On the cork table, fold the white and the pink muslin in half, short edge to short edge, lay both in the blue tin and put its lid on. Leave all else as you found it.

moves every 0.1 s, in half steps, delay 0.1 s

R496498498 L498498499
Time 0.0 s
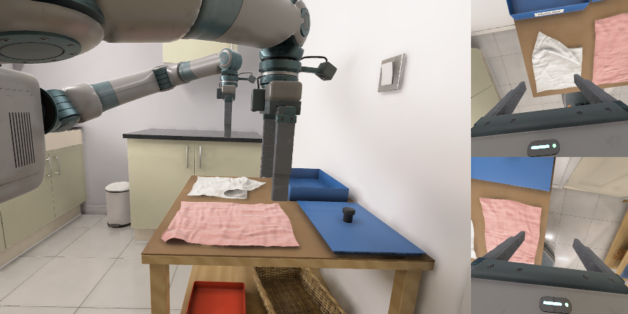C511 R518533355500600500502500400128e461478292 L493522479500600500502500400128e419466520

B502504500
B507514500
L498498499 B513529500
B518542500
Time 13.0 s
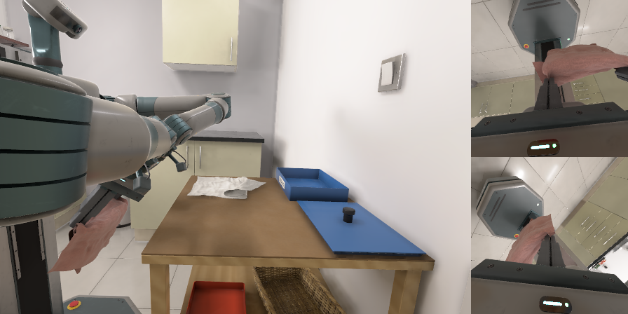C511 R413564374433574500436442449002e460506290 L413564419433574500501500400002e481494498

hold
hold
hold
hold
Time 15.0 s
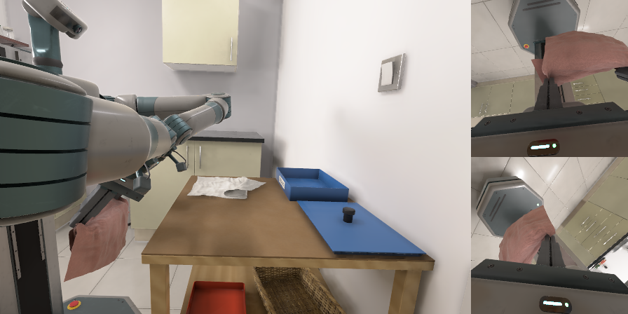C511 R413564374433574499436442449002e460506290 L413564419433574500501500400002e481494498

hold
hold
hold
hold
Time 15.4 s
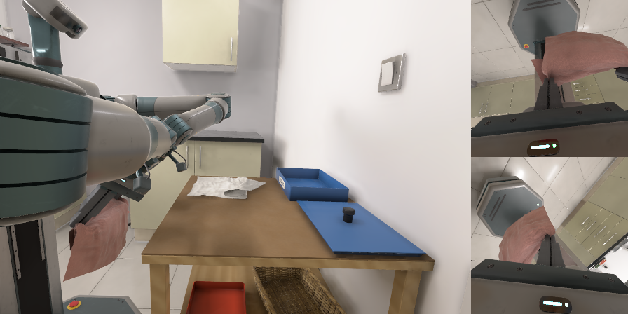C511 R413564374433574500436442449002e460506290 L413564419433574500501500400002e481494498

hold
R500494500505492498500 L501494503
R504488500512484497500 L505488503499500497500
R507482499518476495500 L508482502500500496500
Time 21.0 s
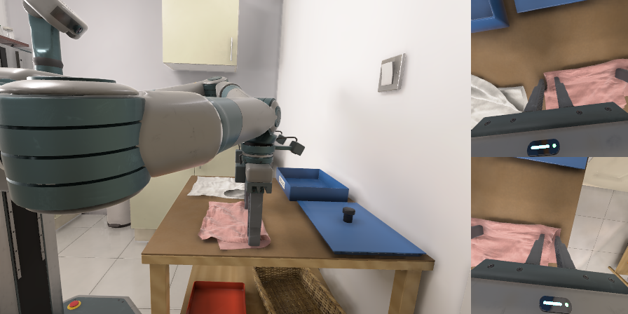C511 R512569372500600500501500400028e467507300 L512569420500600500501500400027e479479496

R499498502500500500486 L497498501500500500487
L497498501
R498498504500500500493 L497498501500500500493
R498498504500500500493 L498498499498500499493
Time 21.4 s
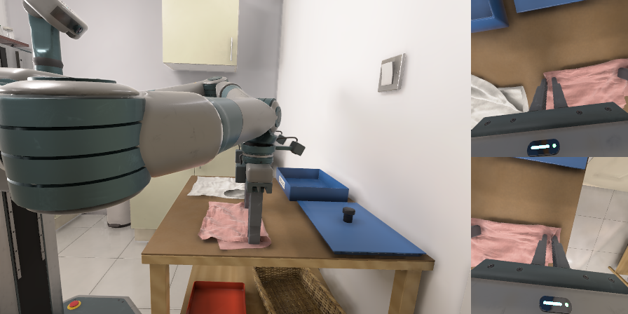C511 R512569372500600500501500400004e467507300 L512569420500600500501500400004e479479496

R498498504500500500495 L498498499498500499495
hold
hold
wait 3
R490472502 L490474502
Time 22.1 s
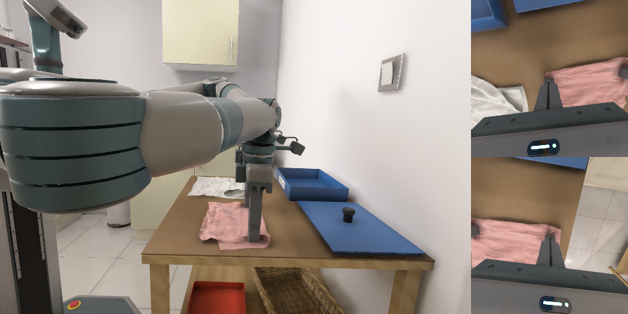C511 R512569372500600500501500400002e467507301 L512569420500600499501499400002e479479496

R479446501 L481448502
R466420501 L466422501e486450506
R453412500 L453410500
R440410500 L437410501
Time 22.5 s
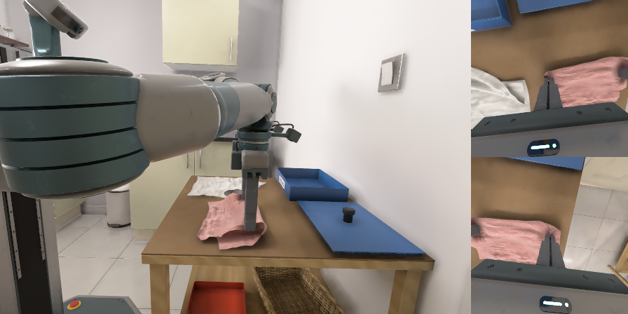C511 R509560372501600500501500400002e467504300 L509561420500600499501499400002e478475498

R425414499 L427414500502500501500
R415416501 L416418499
R409422500e482452482 L409420500
R402430500498500504500e476436480 L400428501500500504500
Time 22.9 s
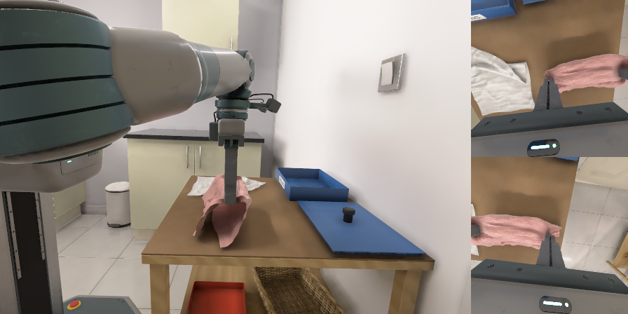C511 R497546372501600500501500400002e464496296 L496546420501600500501500400002e474464500

R394440498499500506500e474436481 L395440501499500506500
R389452500499500511500e477452482 L391454501500500509500
R385464500500500513500e479466483 L386466501499500511500
R382478501499500515500 L383478499500500513500
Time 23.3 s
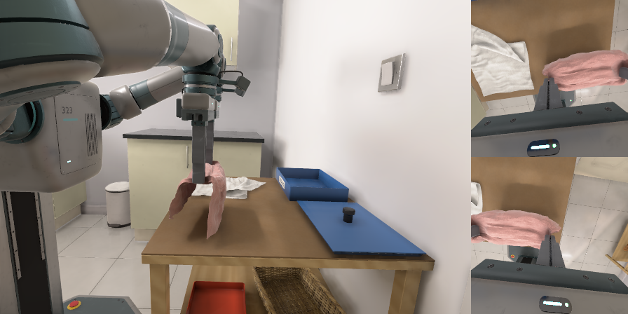C511 R479536372498600500501500400002e460486293 L479536420498600500501500400002e469456503

R380488500499500515500 L381488498499500515500e489482499
R380494500500500518500 L381494498500500518500e493486497
R380496500500500518500 L383496499500500518500
R385498500500500522500 L385498500499500520500
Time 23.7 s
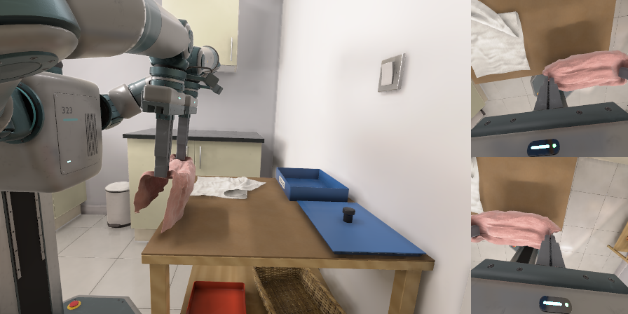C511 R460534372490600500501500400002e457482290 L459534420490599500501500400002e467451503

R386500501499500524500 L389500500499500524500
R393502502500500529500e499504497 L394502500500500529500
R397504502499500530500e501506498 L400506501499500530500
R411506501499500530500e503512499 L411506500499500530500
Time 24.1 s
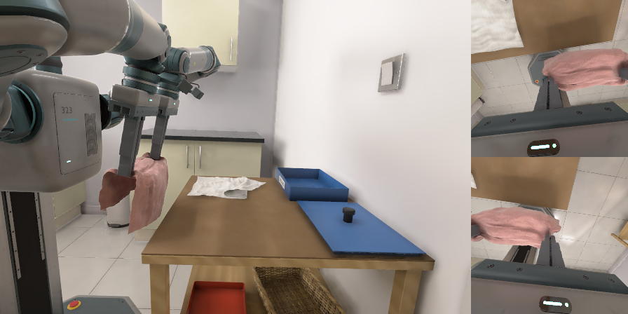C511 R441534372477597499501500400002e455482289 L441534419476597500501500400002e467451502

R426506502500500527500e503518499 L426506502499500526500
R453504502499500520500e504518500 L453504502500500518500
Re503510499
hold
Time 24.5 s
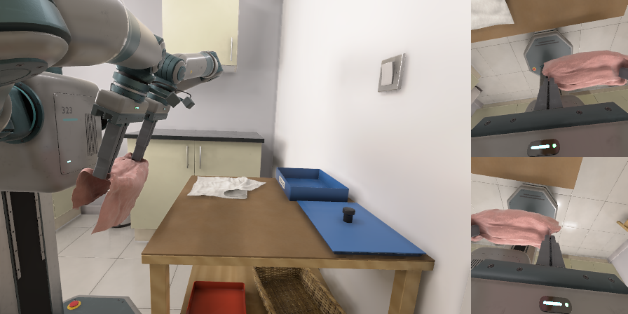C511 R430536372463593499501500400002e456484289 L429536419464593500501500400002e470456501

hold
hold
hold
L497498501
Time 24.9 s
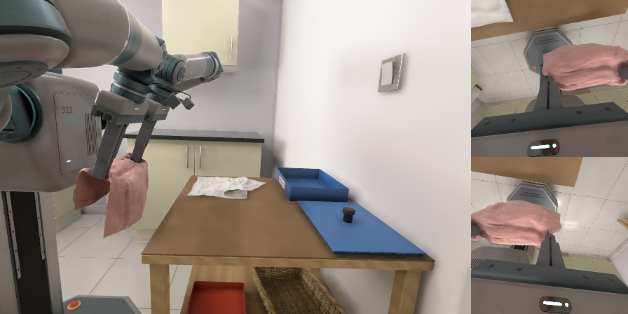C511 R430536372462593499501499400002e456484289 L429536419463593500501500400002e470456501

hold
L496500500
hold
L497500501
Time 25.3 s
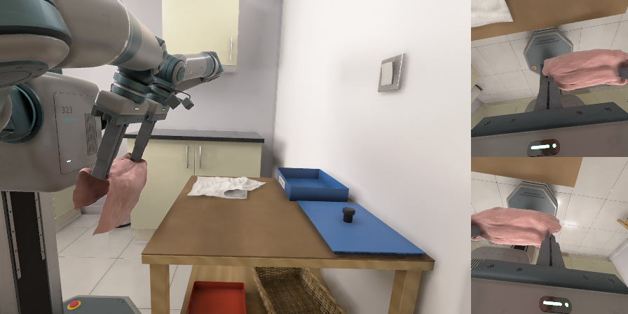C511 R430536372462593499501499400002e456484289 L429536419463593500501500400002e470456501

hold
hold
hold
hold
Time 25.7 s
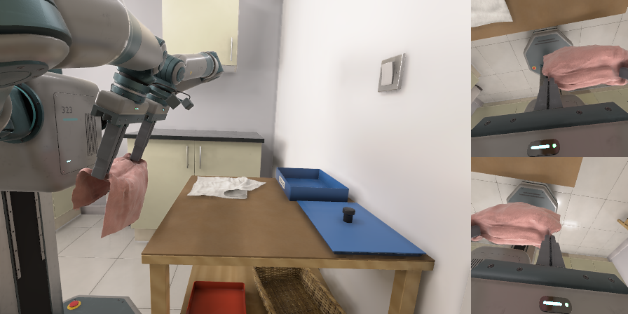C511 R430536372463593499501499400002e456484289 L429536419463593500501500400002e470456501

hold
hold
hold
hold
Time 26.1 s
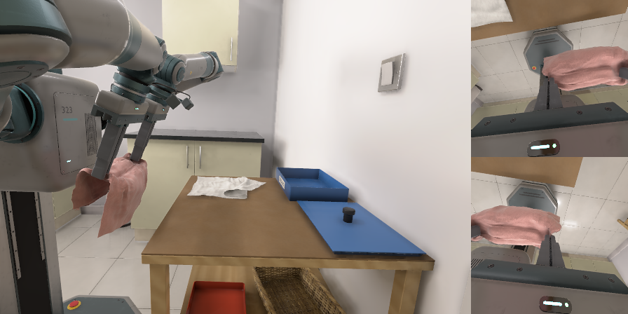C511 R430536372463593499501499400002e456484289 L429536419463593500501500400002e470456501

hold
hold
hold
R510526503502500496500 L510526503499500497500
R523554502501500494500 L523554502499500493500
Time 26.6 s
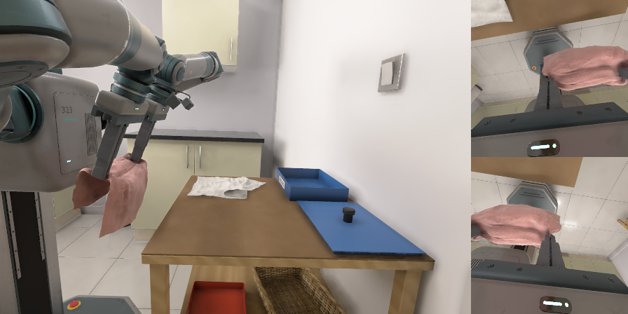C511 R430536372463593499501499400002e456484289 L429536419463593500501500400002e470456501

R539582501501500489500 L541582502499500488500
R553592501500500482500e506552496 L553592501499500484500
R565590503501500476500e504546500 L567590503500500478500
R579580502501500470500e503538499 L579582502500500471500e507512486
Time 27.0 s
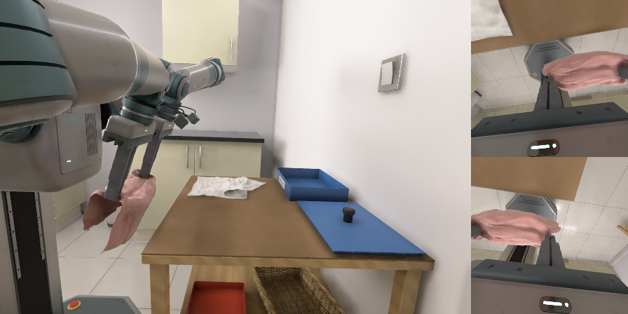C511 R437549372468595499501500400002e457492288 L436549419469595500501500400002e473462500

R591566504500500467500e503532499 L591568504500500467500
R603554503501500465500 L603554503501500465500
R612540503500500469500 L612540503500500469500
R621530503501500476500 L620530504501500476500
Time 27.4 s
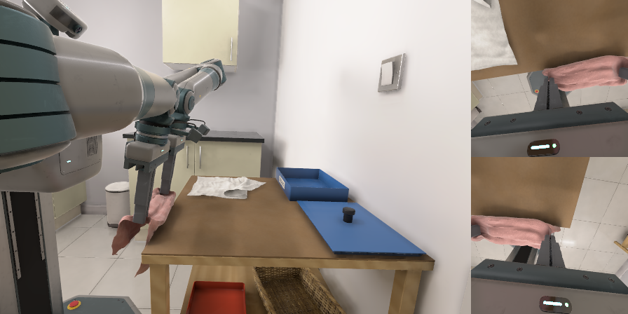C511 R452561372486599500501500400002e457498288 L452561419486599500501500400002e474463498

R627518503500500482500e510510511 L626520505499500484500
R632512503499500488500 L631512505501500489500
R634506502500500491500 L633508504500500491500e508524506
R634504502500500491500 L631506505500500491500e509524500
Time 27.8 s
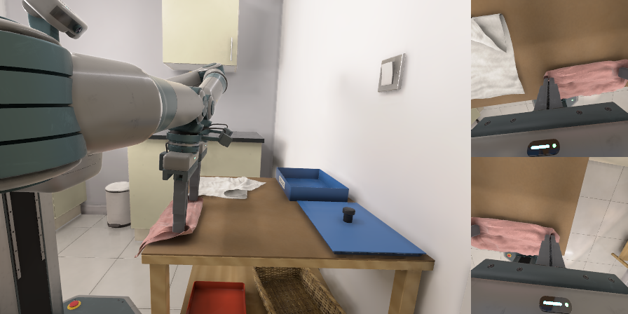C511 R474565372495600499501500400002e459500289 L474565419495600500500500400002e475467499

R634504502 L632506503e510524494
R632506503500500491500 L630506503499500493500
R627506503 L624506504
R618504504 L617508505501500494500
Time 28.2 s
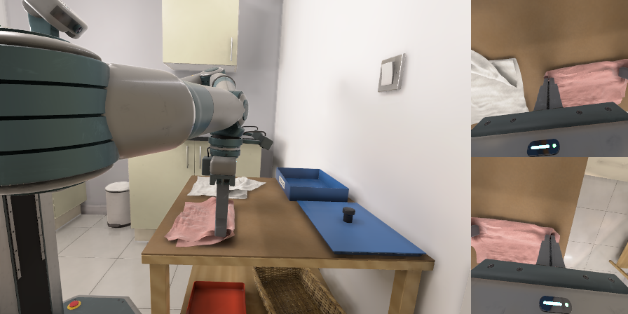C511 R497566372498600500501500400002e463501294 L496566420498600500500500400002e476471498

R603502503 L601506502
R582502504500500496532 L581506501500500496532
R552502503 L551502500
R525500503 L523502502
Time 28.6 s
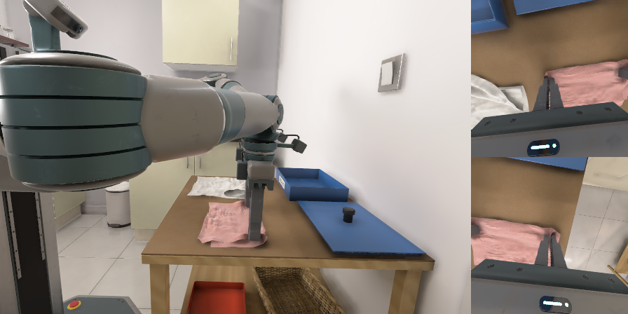C511 R514568372499600500501500400022e467503301 L513568420499600500500500400019e479477495

hold
hold
hold
R488494501500500500507 L490494502500498500507
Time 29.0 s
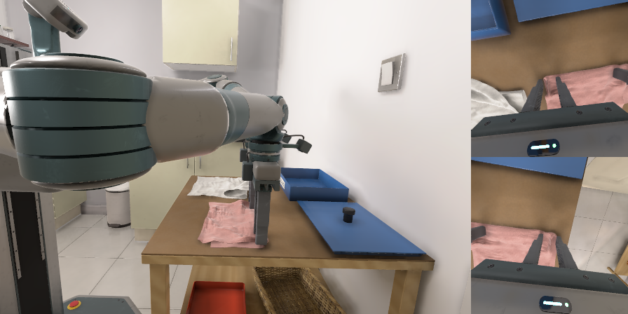C511 R516568372500600499501499400034e468503302 L515568420500600500500500400034e479478494

R478494500 L482494505e496490503
R475498501502500501500 L478498505
R478504500 L480504504
R487506500 L488508503
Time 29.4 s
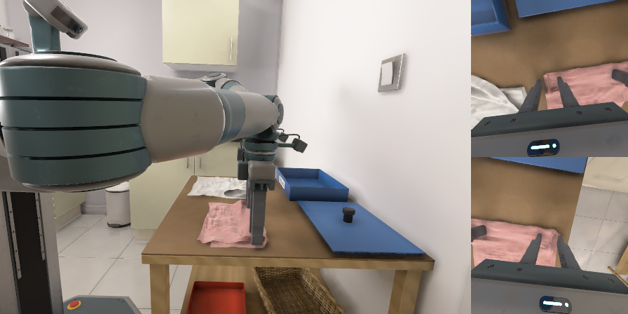C511 R513568372500600500501500400041e467503301 L513568420500600500501500400041e479476495

hold
hold
R496498503500500500486 L497498501500500500486
hold
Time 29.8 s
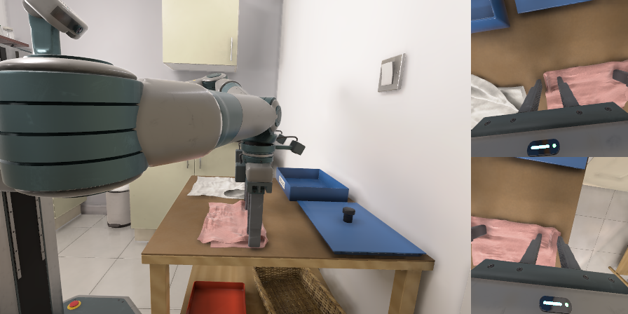C511 R512569372500600500501500400039e467504300 L512569420500600500501500400041e479476495

R498498504
hold
R499498502500500500487 L498498499500500500487
R499498502
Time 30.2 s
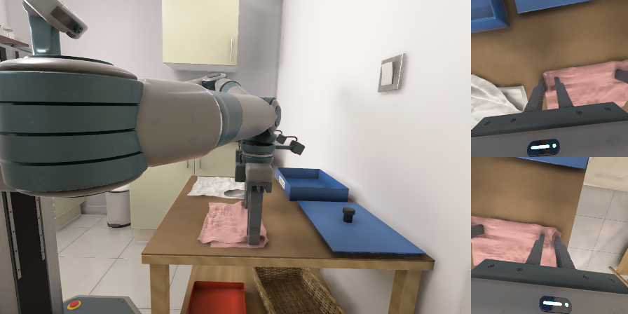C511 R512569372500600500501501400015e467504300 L512569420500600500501500400015e479476495

hold
hold
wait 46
R496498503498500499493 L497498501500500500493
R496498503498500499493 L497498501500500500493
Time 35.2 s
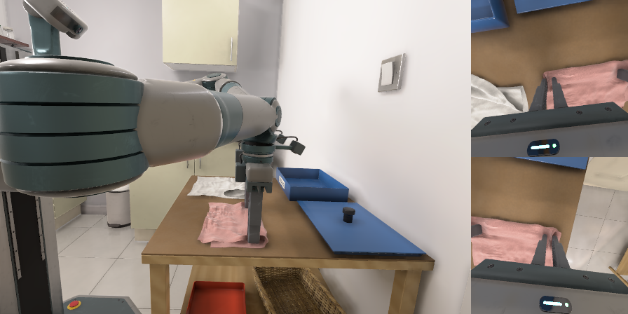C511 R512569372500600501501501400014e467504300 L512569420500600500501500400014e479476495

R498498504500500500494 L498498499500500500494
R498498504500500500495 L498498499501500498495
hold
hold
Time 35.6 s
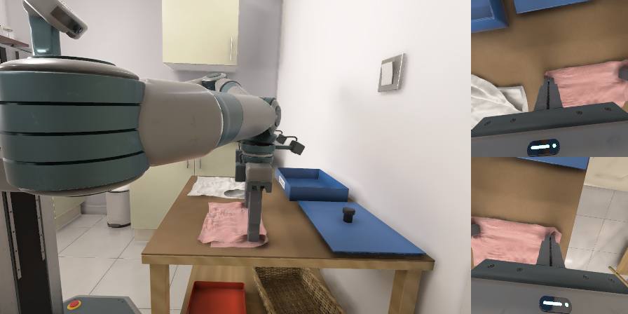C511 R512569373500600500501500400002e467504300 L512569420500600500501500400002e479476494

hold
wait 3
R505478498 L504480500
R513462495 L512464499
R526464492 L526464497
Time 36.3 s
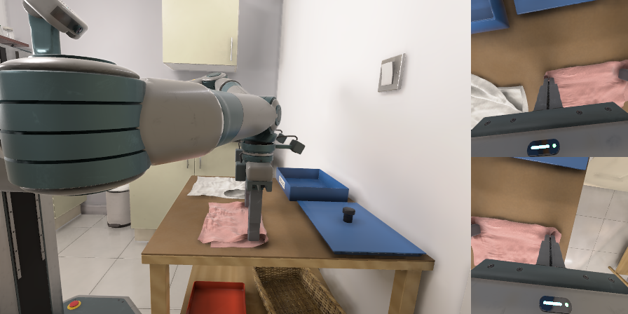C511 R512567372500600500501500400002e467503300 L512567420500600501501501400002e479476494

R535482492e507486512 L535482497
R538506494 L538506494
R536518495 L536520495
R523518498 L523518498498500499500
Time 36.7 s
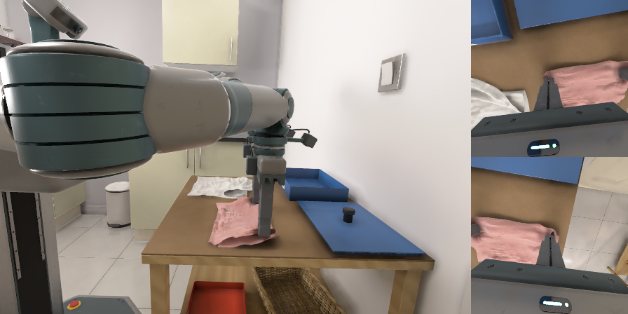C511 R518565371500600500501500400002e468501302 L518565418500600501501501400002e479476492

hold
hold
hold
hold
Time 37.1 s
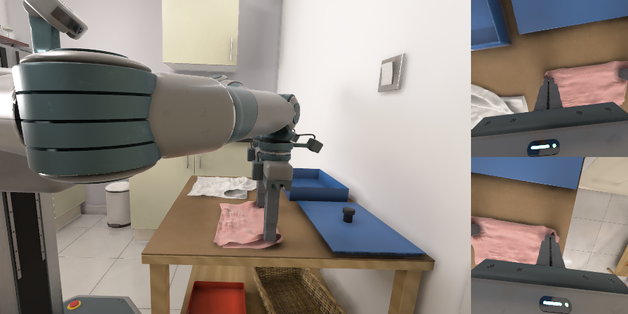C511 R521567371500600500501500400002e469502303 L520567418500600500501500400002e480479491

hold
hold
R497500501500500500532 L497500501500500500532
R497496501500500500538 L497496501500500500538
R497470501 L496472503
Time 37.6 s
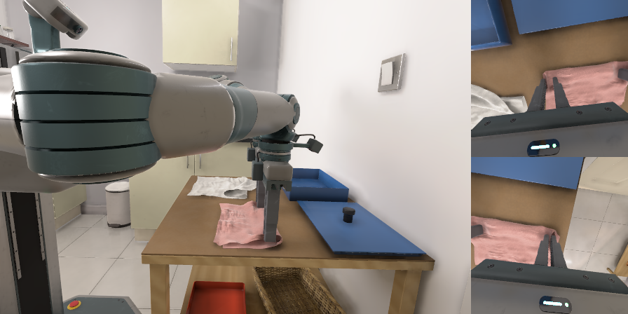C511 R521567371500600500501500400022e469502303 L520567418500600500501500400034e480479491

R497440507 L496442509e492468503
R486424533501494498500 L485424535
R473430565500488500500 L473428569
R464452594500484500500 L462454602
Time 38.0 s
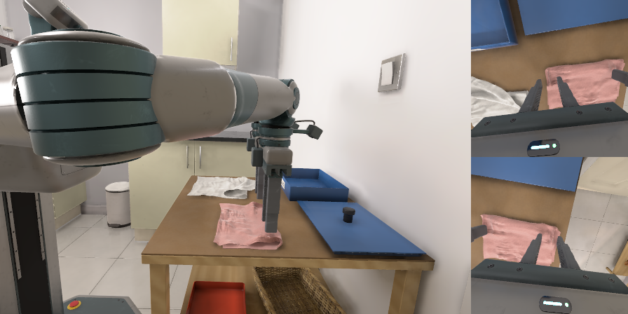C511 R520558373500600501502501400040e469498304 L519558421501600500501500400040e478474492

R460476612498480499500 L457476621e465478614
R459490618498478499500 L454492629
R456496619500478500504 L452496628502500501504
R454496618500478500500 L450496627
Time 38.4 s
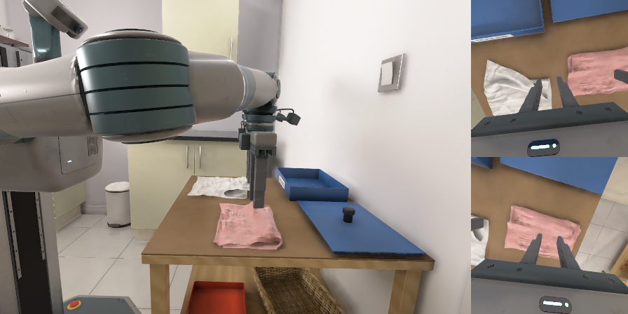C511 R514554391501600500514500401040e474495314 L513554441501600500501500400040e472469511

R454498618502478501500 L450496627e445502615
R456496619500478500500 L452496628e439506613
R456496619502478501500 L454496629e432506609
R456496619500478500500 L452498628e426510607
